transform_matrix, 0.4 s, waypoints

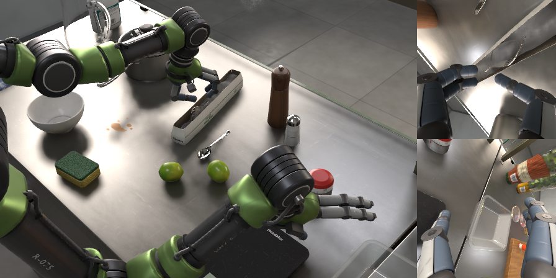R 587 -429 150, 70 -31 -65, 36 -63 69, 126, tips 0 -75 146, 12 74 147, -12 74 147. L 774 119 60, 41 -12 -90, -74 54 -40, 26, tips 0 22 129, 12 -22 130, -12 -21 131. Camera -15 -760 916, 51 56 -65, 72 -69 -3
right matrix: 0.618 0.358 0.700 0.587 0.713 -0.631 -0.306 -0.429 0.332 0.688 -0.645 0.150; gripper: 0.126; thumb: 0.000 -0.075 0.146; index: 0.012 0.074 0.147; middle: -0.012 0.074 0.147
left matrix: -0.533 -0.740 0.410 0.774 -0.835 0.537 -0.118 0.119 -0.133 -0.405 -0.905 0.060; gripper: 0.026; thumb: 0.000 0.022 0.129; index: 0.012 -0.022 0.130; middle: -0.012 -0.021 0.131

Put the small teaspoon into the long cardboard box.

left matrix: -0.305 -0.826 0.473 0.767 -0.952 0.283 -0.119 0.110 -0.036 -0.486 -0.873 0.100; gripper: 0.027; index: 0.012 -0.021 0.130
